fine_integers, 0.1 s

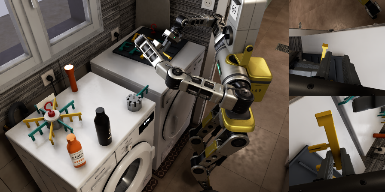R 403 -276 1093, 51 42 -75, 57 48 66, 16. L 404 -171 1110, -51 -42 -75, 57 48 -66, 24. Base. Camera 401 1005 1915, 6 -72 -69, -100 -9 0
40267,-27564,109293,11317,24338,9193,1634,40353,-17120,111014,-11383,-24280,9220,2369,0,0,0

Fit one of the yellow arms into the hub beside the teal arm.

40683,-25507,109442,10300,24522,10183,34,39597,-18808,111167,-10235,-24543,10125,2370,-19,1,0
